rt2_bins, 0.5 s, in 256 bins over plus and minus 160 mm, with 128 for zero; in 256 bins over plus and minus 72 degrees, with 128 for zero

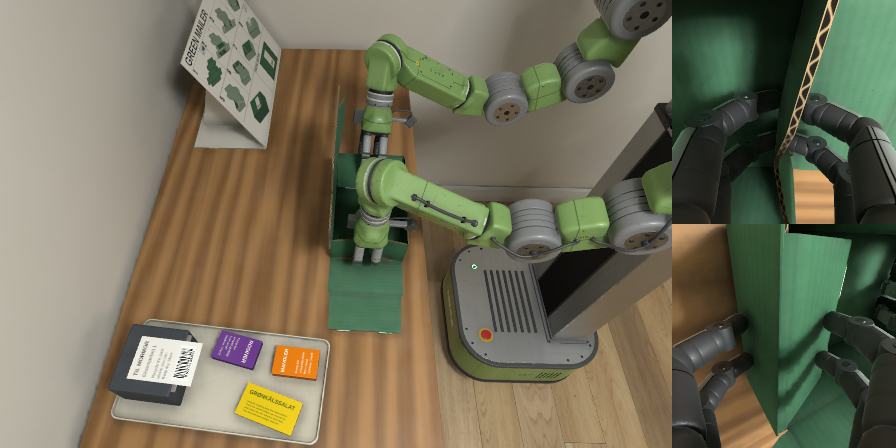R 562 -66 55, 11 50 -86, -3 86 50, 57, tips 18 -35 147, 18 38 146, -18 34 146, -18 -35 147. L 573 147 17, 7 -1 -100, 3 100 0, 0, tips 22 6 144, 18 -9 144, -18 -7 141, -18 6 140. Base. Camera 625 634 867, 1 -55 -83, -100 -2 0

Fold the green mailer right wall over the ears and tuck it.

0 128 126 120 114 129 126 176 128 133 127 128 120 127 128 120 127 128 135 126 128 128 128 128 128 128 255 128 128 128 128 128 128 128 128 128 128 128 128 128 128 128
